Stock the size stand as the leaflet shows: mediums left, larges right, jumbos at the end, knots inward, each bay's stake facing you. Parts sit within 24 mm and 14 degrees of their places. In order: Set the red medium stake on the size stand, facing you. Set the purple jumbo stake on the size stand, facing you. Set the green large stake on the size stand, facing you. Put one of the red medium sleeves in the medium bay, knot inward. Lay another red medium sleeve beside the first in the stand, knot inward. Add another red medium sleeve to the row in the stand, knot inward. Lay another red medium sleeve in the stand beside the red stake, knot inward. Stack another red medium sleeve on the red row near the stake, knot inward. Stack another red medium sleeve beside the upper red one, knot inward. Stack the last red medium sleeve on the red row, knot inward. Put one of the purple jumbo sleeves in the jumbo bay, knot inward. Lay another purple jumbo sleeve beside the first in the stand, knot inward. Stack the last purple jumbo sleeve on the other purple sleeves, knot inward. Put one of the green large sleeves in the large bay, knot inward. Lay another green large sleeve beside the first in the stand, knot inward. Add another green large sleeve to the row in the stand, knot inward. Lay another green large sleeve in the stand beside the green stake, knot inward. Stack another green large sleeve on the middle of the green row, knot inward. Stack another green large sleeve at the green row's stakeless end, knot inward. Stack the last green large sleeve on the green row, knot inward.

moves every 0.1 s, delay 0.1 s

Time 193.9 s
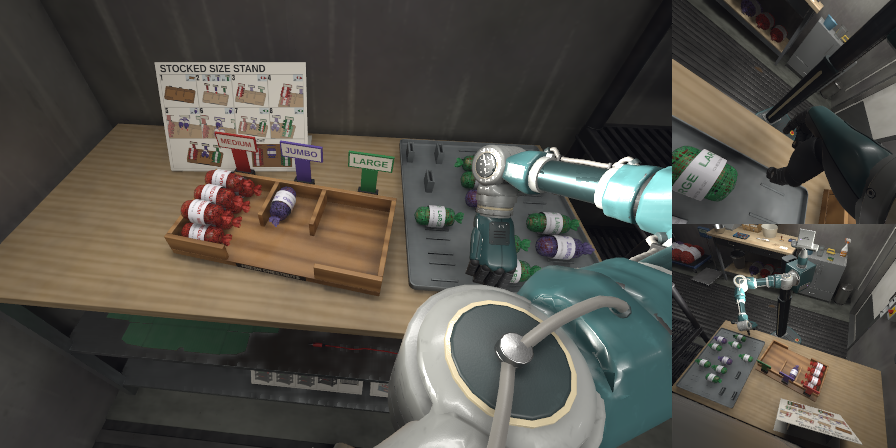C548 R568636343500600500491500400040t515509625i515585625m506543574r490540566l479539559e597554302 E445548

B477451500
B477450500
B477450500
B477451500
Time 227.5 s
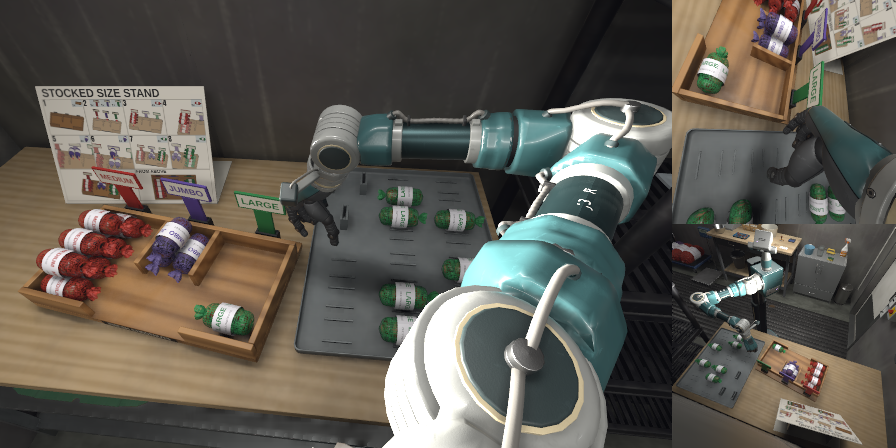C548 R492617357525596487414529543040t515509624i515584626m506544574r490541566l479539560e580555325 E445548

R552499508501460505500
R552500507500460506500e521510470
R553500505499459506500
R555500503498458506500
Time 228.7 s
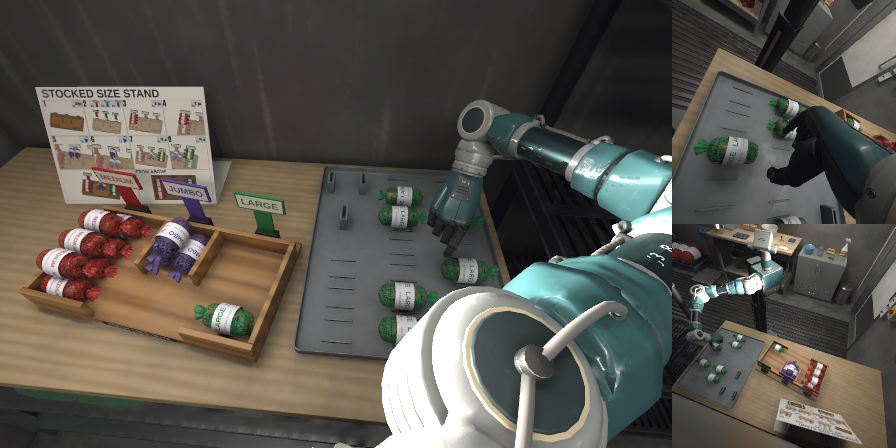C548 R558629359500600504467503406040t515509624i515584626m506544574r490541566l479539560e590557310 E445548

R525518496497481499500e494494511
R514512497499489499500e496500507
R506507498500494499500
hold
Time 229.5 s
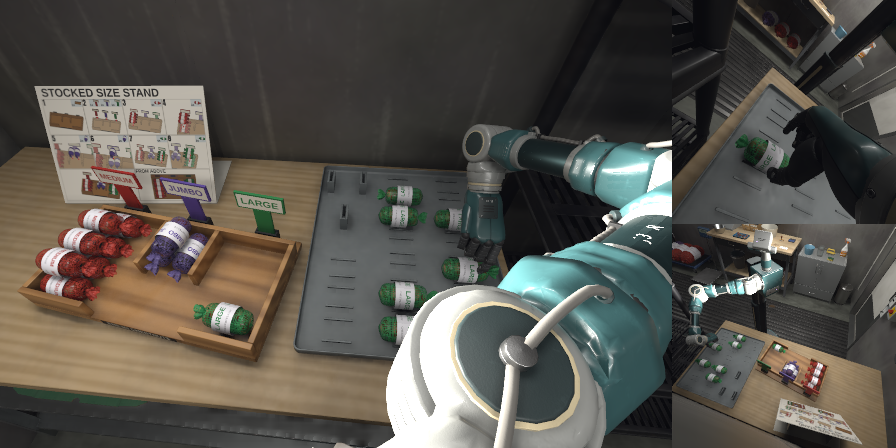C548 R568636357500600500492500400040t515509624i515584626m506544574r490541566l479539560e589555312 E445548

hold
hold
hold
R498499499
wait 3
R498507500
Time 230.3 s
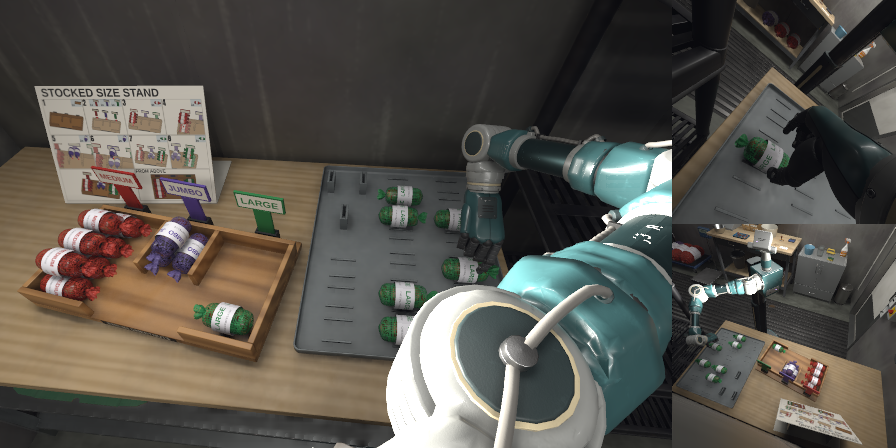C548 R568636357500600500491500400040t515509624i515584626m506544574r490541566l479539560e589555312 E445548

R497515500
R497523499
R497525499500499500500
R498522499
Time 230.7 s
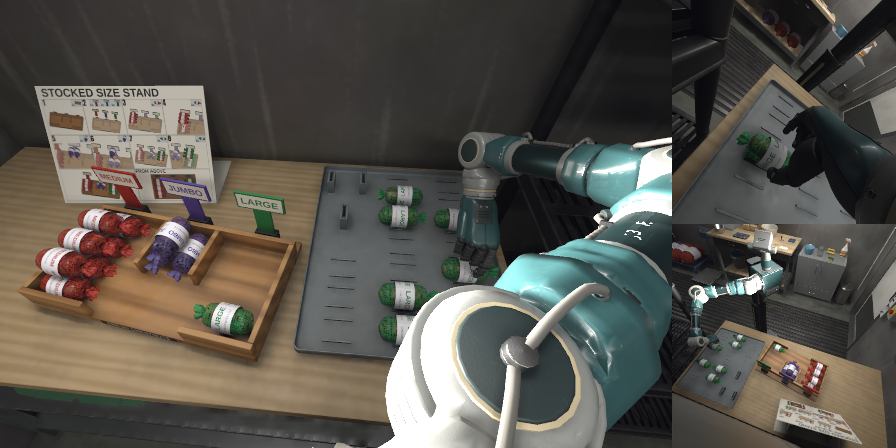C548 R567642357500600500492500400040t515509624i515584626m506544574r490541566l479539560e586556316 E445548

R499515499t500502500i500498500
R500508499t500505500i500496500
R499504499i500496500
Rt500504500i500496500
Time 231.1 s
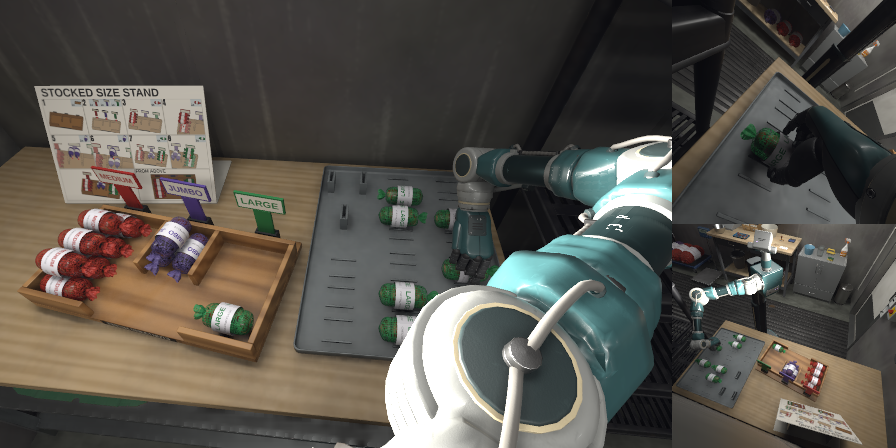C548 R567648358500600500492500400036t515512624i515582626m506544574r490541566l479539560e585557318 E445548

Rt500499500i500495500
Rt500502500i500496500r500500499
Rt501510499i501491499m500500498r500500497l500501498
Rt501518498i501486498m500500497l500500497
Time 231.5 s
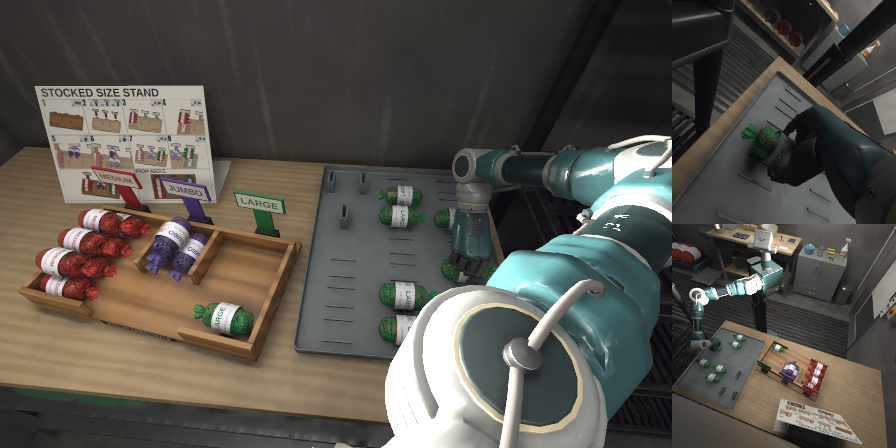C548 R567649358500600500492500400034t515513624i515579626m506544573r490541565l479539559e585557318 E445548

Rt501518497i501484497m500500497r500500497l501500497
Rt501519497i501482497m500500497r500500497l501500497
Rt501519497i502482497m500500497r500500497
R499498499m500500497r500500497l500500498
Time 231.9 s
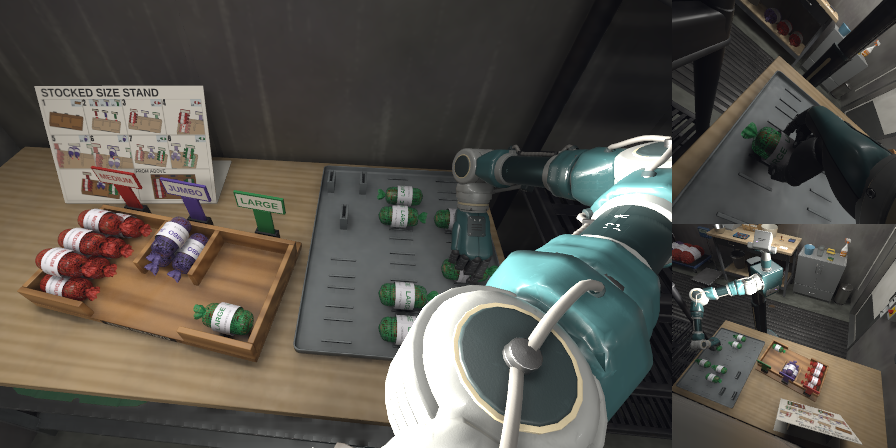C548 R567649358500600500492500400032t515514624i515578625m506544569r490540561l479539555e585557318 E445548

R499494499m500500497r500500497l500500498
R499487499
R498478500500502500500m500500497r500501497l500501498
R494470502501505500500
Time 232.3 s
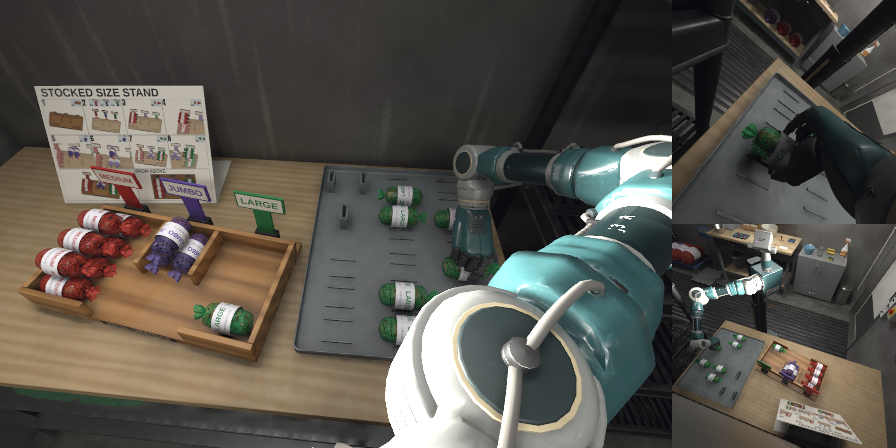C548 R566644358500600500491500400032t515514624i515578625m506544566r490540558l479540553e586556316 E445548

R486468508502511499500
R477470515503517499500m500501498r499501499l500501499e499504501
R466477522504526499500
R457484527505533498500
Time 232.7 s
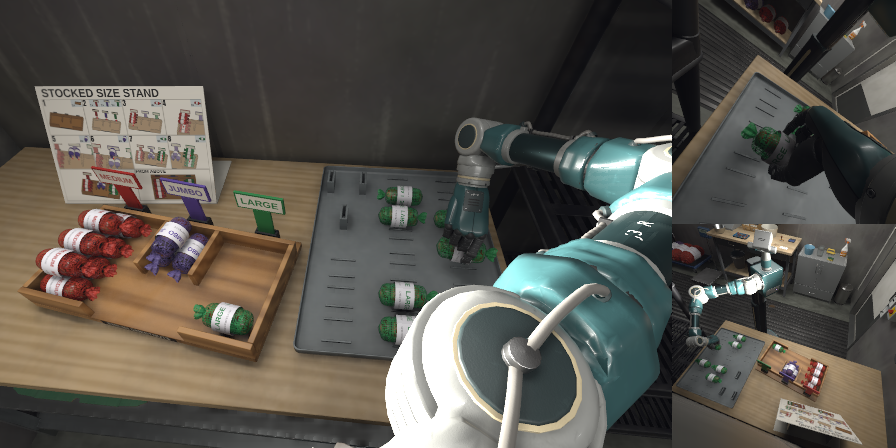C548 R558633364501600504469504405033t515514624i515578625m506545563r490542557l478541551e587557315 E445548

R451490529505539497500r500501499l500501499
R448492528506542496500
R447493524506543496500
R447494519505543495500
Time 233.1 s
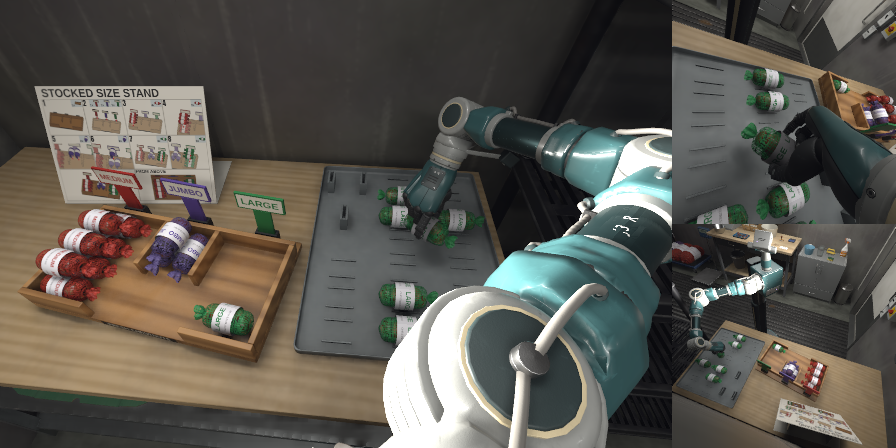C548 R539629375510599507423512437033t515514624i515578625m506545563r490542556l478542551e584557319 E445548

R449494513504543495500
R450494509504543494500e495499506
R452494503503544494500
R452494499503544494500
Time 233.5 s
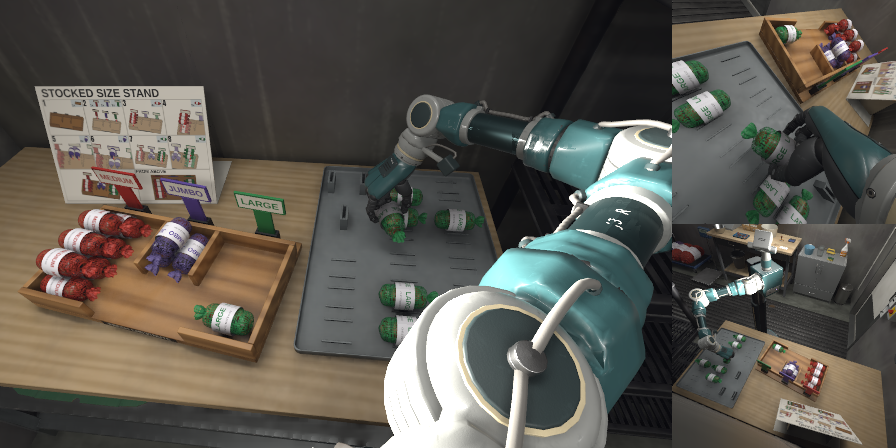C548 R519627380521598500403521492033t515514624i515578625m506545563r490542556l478542551e582556322 E445548

R454494494501543494500
R456493489500542494500
R459493484499541495500
R460494479498541495500
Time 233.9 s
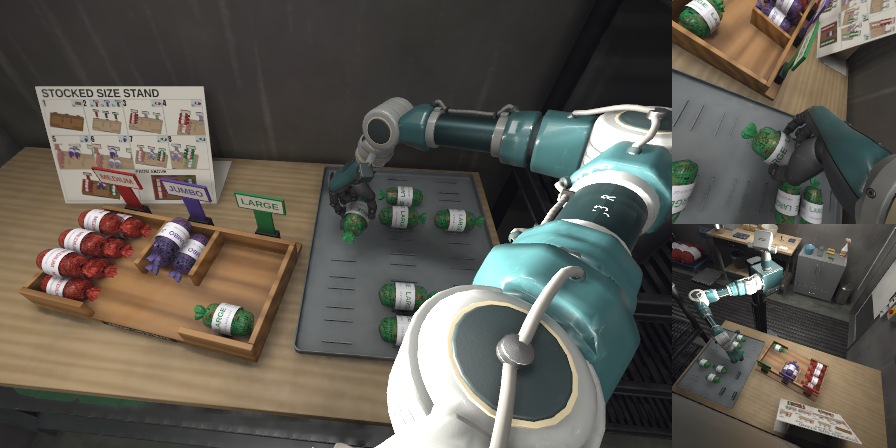C548 R502625375526595485416530546033t515514624i515579625m506545563r490542556l478542551e577553328 E445548

R461494473497543496500
R461494467496544496500
R463493461496544497500
R464493456495544497500
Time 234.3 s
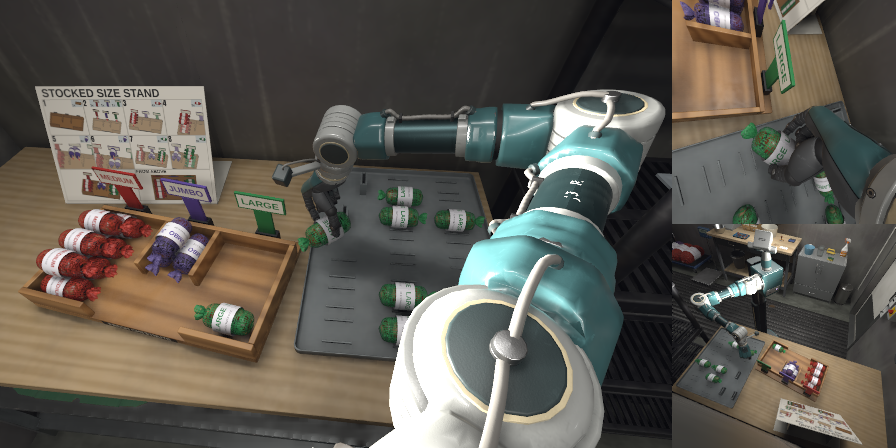C548 R486623362517593466458538583033t515514624i515579625m506545563r490542556l478542551e568552336 E445548

R467495455494542498500
R470497456495539500500
R476499463496533500500
R482501470496526500500
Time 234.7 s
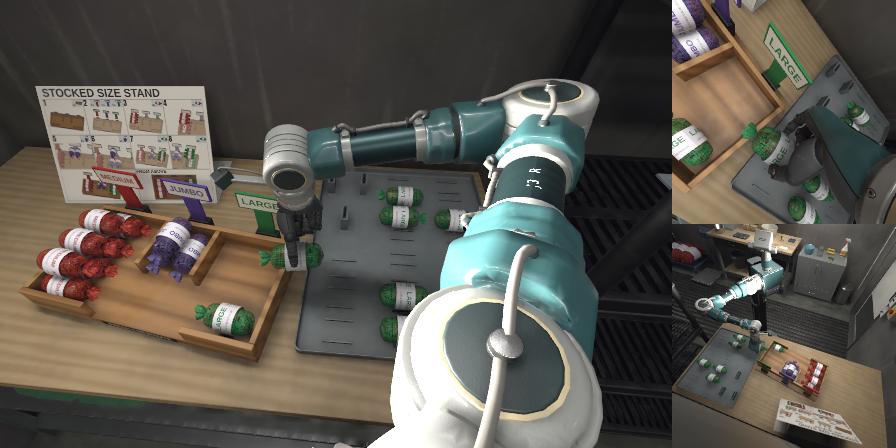C548 R474622345497590456506544590033t515514624i515579625m506545563r490542556l478542551e556553344 E445548

R488503480497516501500
R493504489498509501500e492498504
R497502495
hold
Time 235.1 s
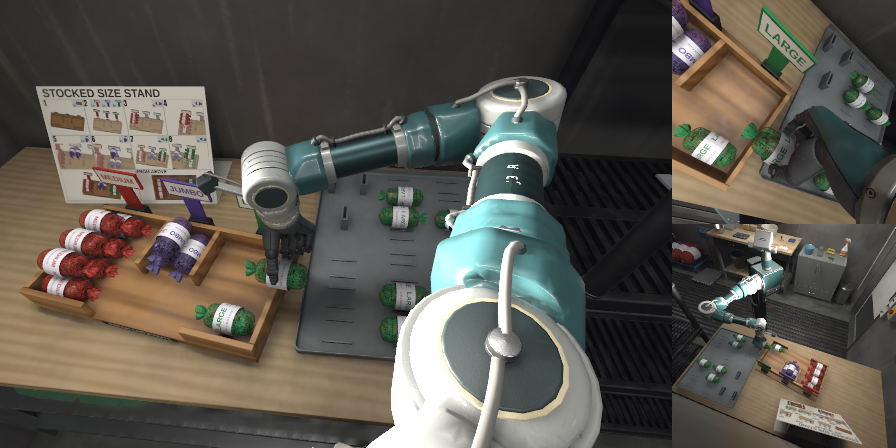C548 R470624340489588454520547586033t515514624i515579625m506545563r490542556l478542551e551554346 E445548

hold
R501499499
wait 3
R501499498
hold
hold
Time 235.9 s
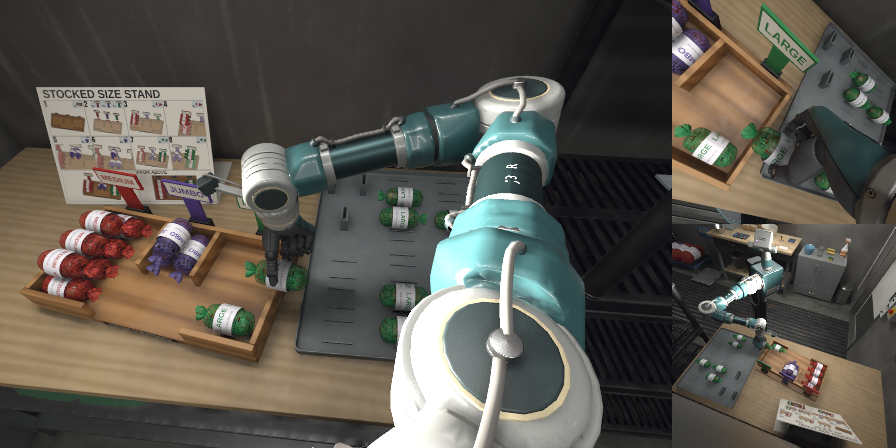C548 R470624340489588454520547586033t515514624i515579625m506545563r490542556l478542551e552554346 E445548

hold
B503502500
B511508500
R500499499 B525516501
B537524501
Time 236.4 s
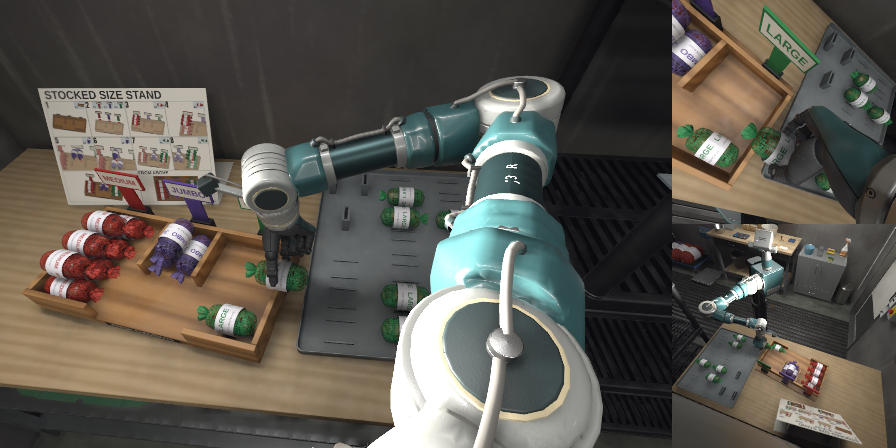C548 R469624340489588454520547586033t515514624i515579625m506545563r490542556l478542551e550554346 E445548

B542527502
B539526502
B529519501
B514509500
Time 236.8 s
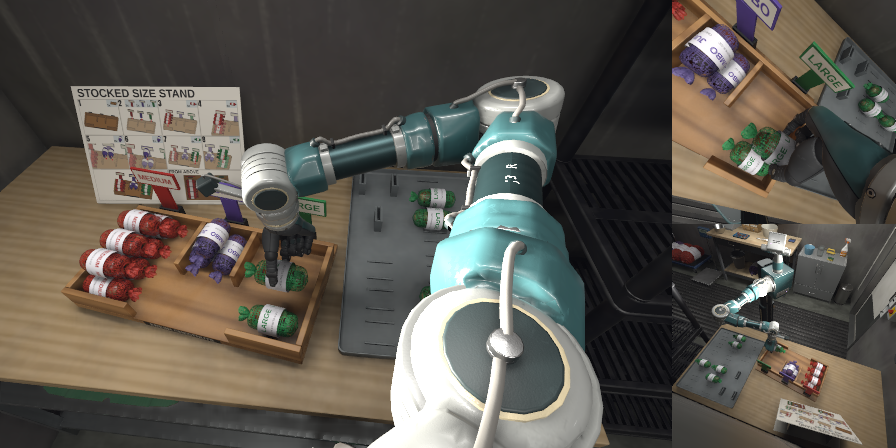C548 R471624340490588454520547586033t515514624i515579625m506545563r490542556l478542551e554554345 E445548

hold
hold
hold
hold
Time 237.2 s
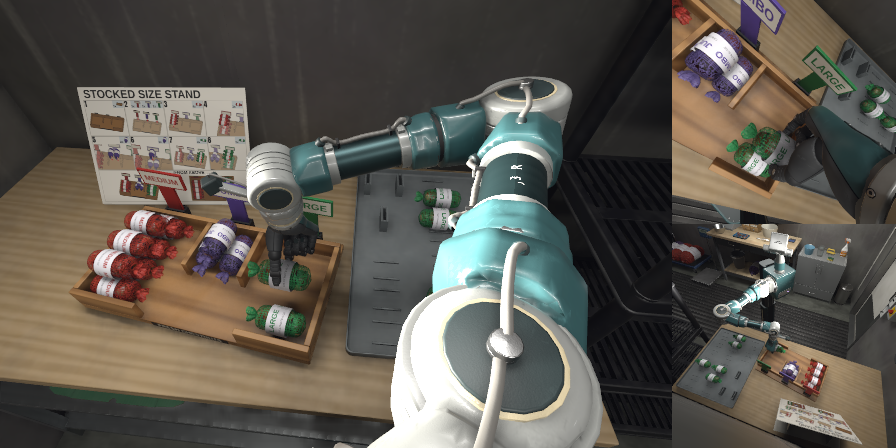C548 R470624340489588454520547586033t515514624i515579625m506545563r490542556l478542551e552554345 E445548

hold
hold
hold
hold
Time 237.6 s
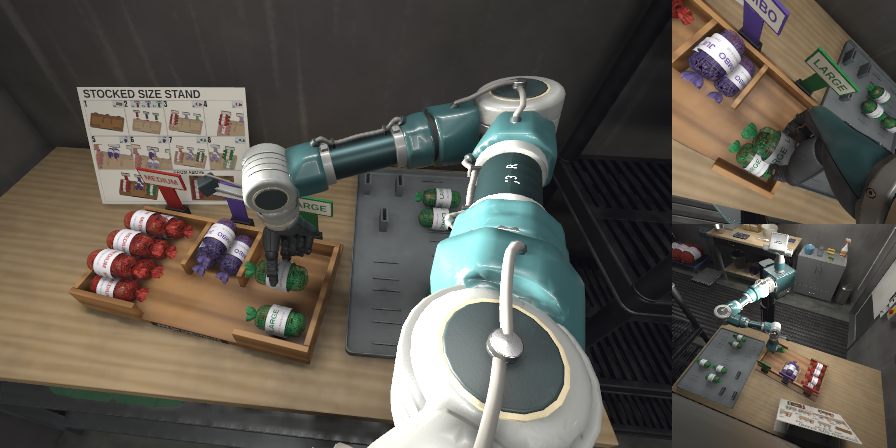C548 R470624340490588454520547586033t515514624i515579625m506545563r490542556l478542551e552554346 E445548

hold
hold
R500505498
R501512497
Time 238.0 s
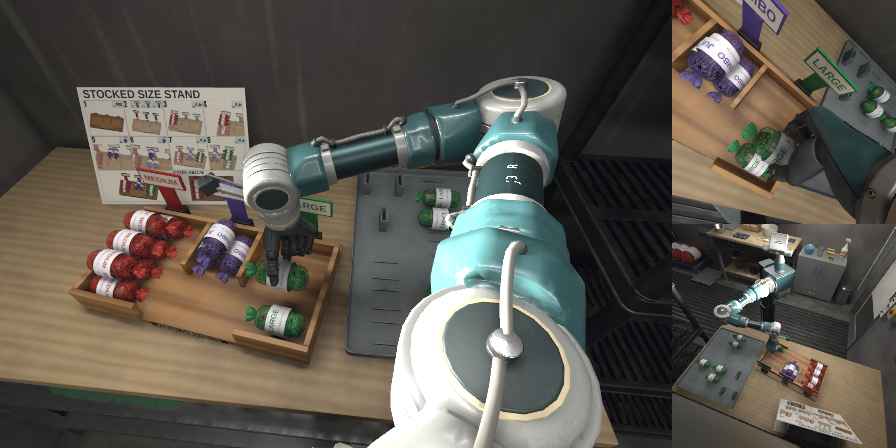C548 R470625340489588454520547586033t515514624i515579625m506545563r490542556l478542551e552554346 E445548

R502521496501501501500
R503526495
R502526496
R501524498500501500500
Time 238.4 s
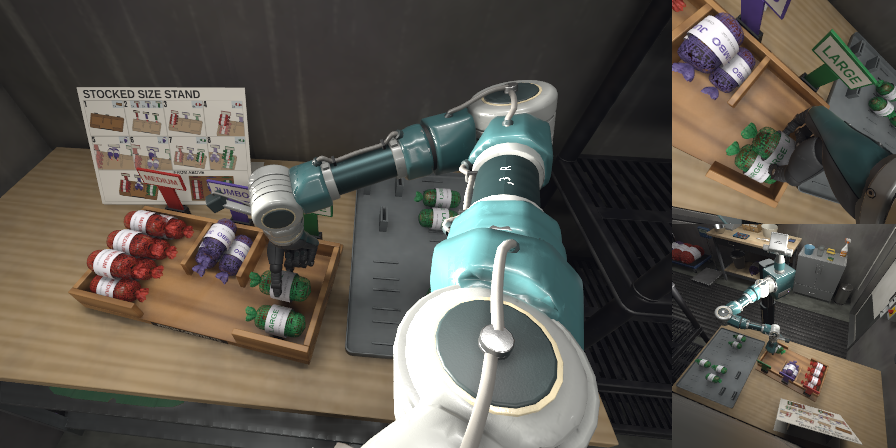C548 R471635339488588454520547586033t515514624i515579625m506545563r490542556l478542551e551556346 E445548

R500522499
R500521498
R501517498
R501512498t501514498i501486498
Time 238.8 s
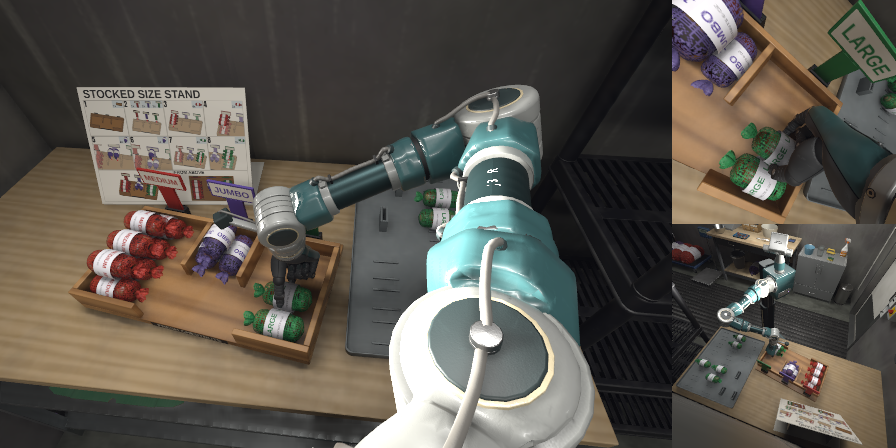C548 R471643339488588454521547586033t515514624i515579625m506545563r490542556l478542551e548558347 E445548

R500506499t500505500i500495500
R500503499t500499500i500501500
Ri500501500
Rt500498500i500501500
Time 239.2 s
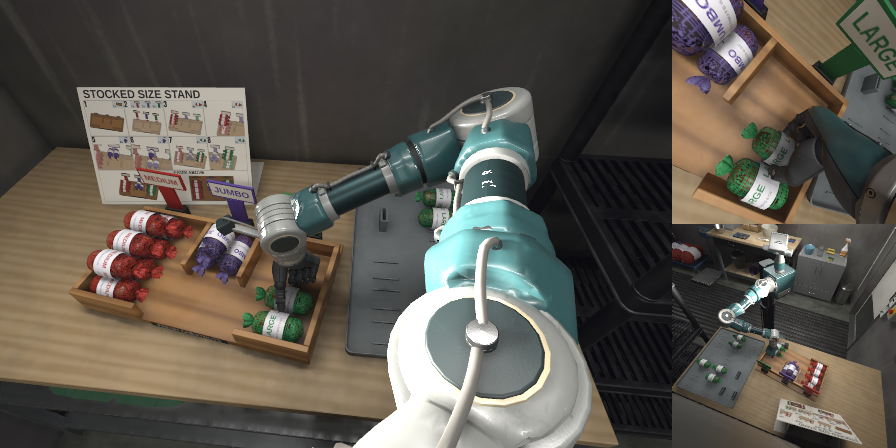C548 R471645339488588454521547586035t515513624i515581626m506545563r490542556l478542551e548559347 E445548

Rt500498500i500502500
Rt500497500i500502500
Rt500496500
hold
Rt500496500
Rt500496500
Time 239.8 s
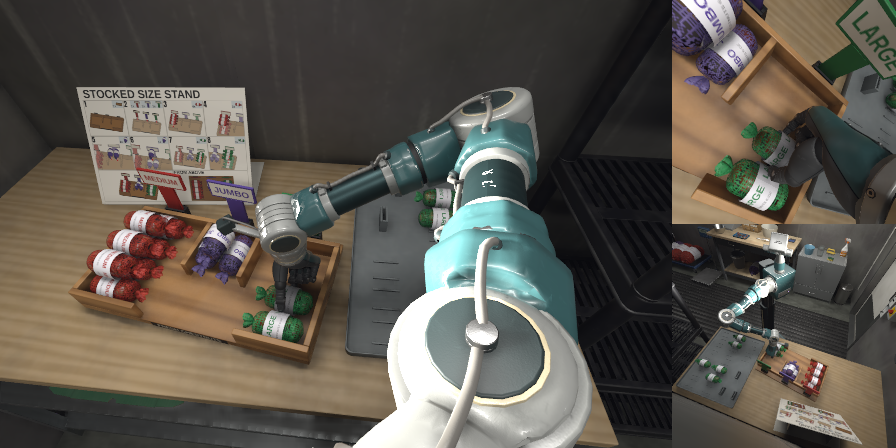C548 R471645339488588454521547586038t515511624i515583626m506545563r490542556l478542551e548559347 E445548

R500499498t500496500
R500495500t500495500
R502488504501499500500
R506479510501497500500t500498500m500500501r500500501l500500501
R511471514501493500500t500501500i500502500m500499505r500500503l500498504
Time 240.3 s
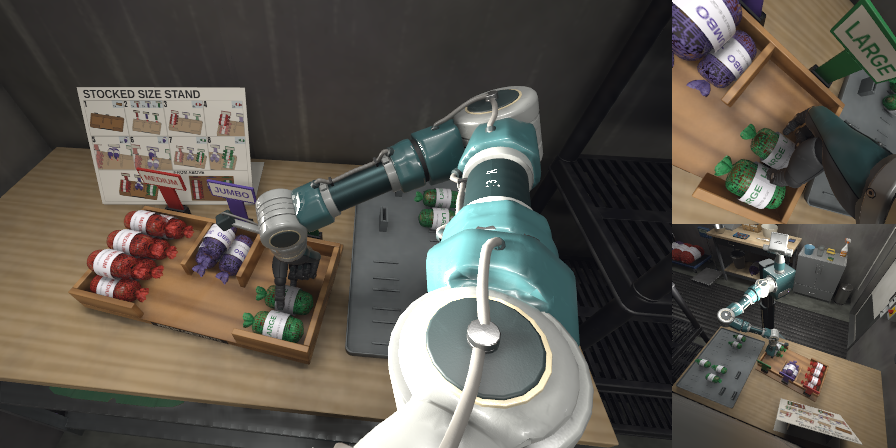C548 R472641341489588455519547586042t515507624i515583626m506545563r490542556l478542551e551557346 E445548

R517462519502487499500m500498507r500499504l501497504
R524456523503480499500m500499507r500498507l501499503
R530452525503473500500t500501500m500500506r500500504
R535453525504468500500r500500503l500500502
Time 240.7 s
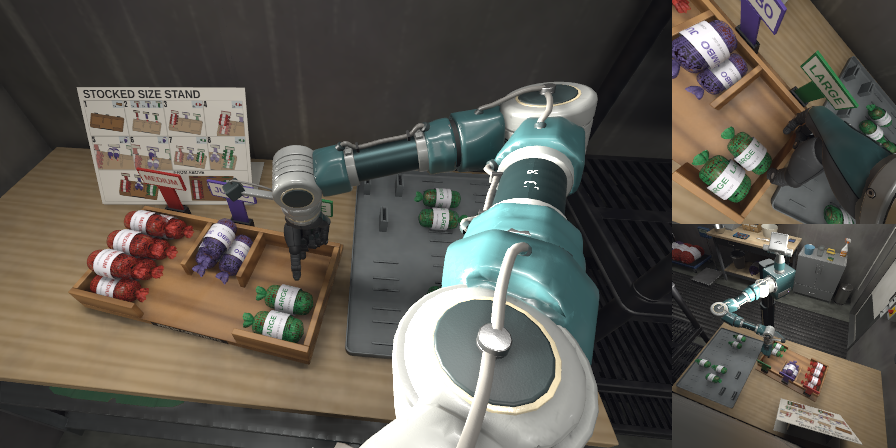C548 R481624350500590457497543590041t515508624i515585626m506543572r490541563l478540555e564553339 E445548

R538458524505464500500r500499503e541496470
R540466521505462501500m500500501r500499503l500500502e538500468
R541475518505460502500e536502466
R541483514504459503500l500500502e533503464
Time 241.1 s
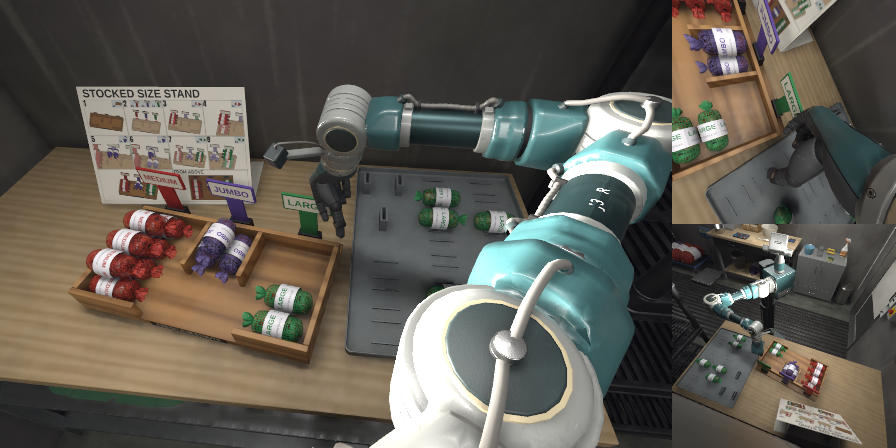C548 R498610360518593469451536579041t515508624i515585626m506543574r490540566l478540557e579552326 E445548

R541491508504457504500e530503464
R541497503504456505500e526503465
R541500498503456505500l501500501e522505467
R540500494502456505500e518510470
